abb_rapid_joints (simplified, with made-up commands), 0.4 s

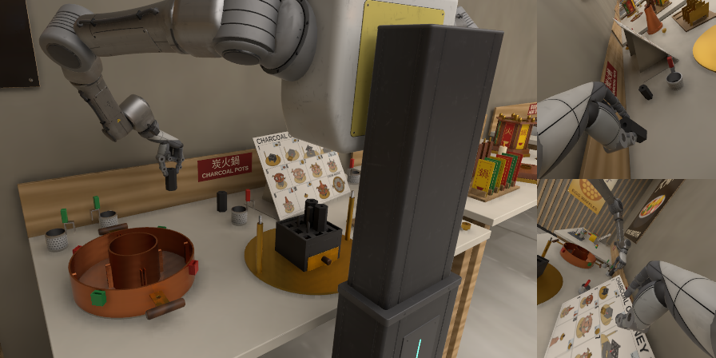R joints 65 89 -104 95 5 49 55, 544 -363 320, 11 41 -91, 24 87 42, 22, tips 14 24 134, 16 77 136, 7 46 80, -11 44 71. L joints 77 51 -115 77 -20 25 93, 655 168 175, 1 1 -100, -28 96 1, 14, tips 15 -28 134, 16 -70 135, 7 -48 68, -11 -46 61. Torso joints 860. Base. Camera -475 583 577, 77 -54 -34, -57 -82 3
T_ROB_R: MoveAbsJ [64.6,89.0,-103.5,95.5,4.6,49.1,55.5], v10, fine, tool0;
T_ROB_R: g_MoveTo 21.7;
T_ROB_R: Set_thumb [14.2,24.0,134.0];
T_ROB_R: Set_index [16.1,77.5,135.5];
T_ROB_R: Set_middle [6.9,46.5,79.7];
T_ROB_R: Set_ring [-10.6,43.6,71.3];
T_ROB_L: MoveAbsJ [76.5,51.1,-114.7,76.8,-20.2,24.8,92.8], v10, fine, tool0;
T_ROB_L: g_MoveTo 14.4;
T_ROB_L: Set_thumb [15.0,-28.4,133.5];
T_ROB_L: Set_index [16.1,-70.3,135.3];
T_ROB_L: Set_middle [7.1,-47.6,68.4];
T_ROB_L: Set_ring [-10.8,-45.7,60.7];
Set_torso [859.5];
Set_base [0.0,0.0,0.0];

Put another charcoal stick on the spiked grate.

T_ROB_R: Set_thumb [14.2,23.5,133.9];
T_ROB_R: Set_index [16.0,76.4,135.5];
T_ROB_R: Set_middle [6.8,46.7,79.1];
T_ROB_R: Set_ring [-10.6,43.1,70.5];
T_ROB_L: MoveAbsJ [84.5,55.3,-117.0,92.0,-26.9,28.5,92.1], v300, fine, tool0;
T_ROB_L: g_MoveTo 0.0;
T_ROB_L: Set_thumb [16.0,-52.4,126.0];
T_ROB_L: Set_index [20.5,-46.9,127.2];
T_ROB_L: Set_middle [7.1,-47.6,68.2];
Set_base [-0.2,0.0,0.0];
